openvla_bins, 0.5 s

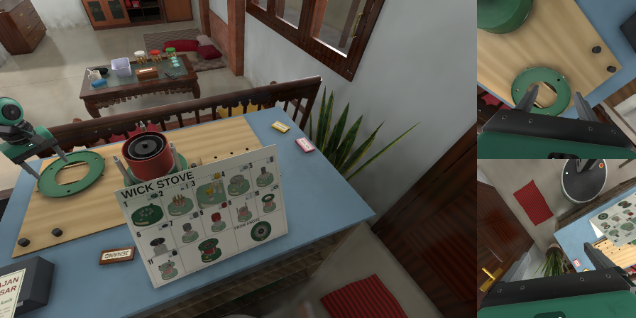R 426 -96 273, 0 68 73, -100 0 0, 110. L -593 23 683, -1 68 73, -57 60 -56, 72. Base. Head 0 47. Camera 678, 0 -68 -73

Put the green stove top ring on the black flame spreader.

128 128 128 128 128 128 255 65 159 181 127 136 138 168 128 128 128 128 128
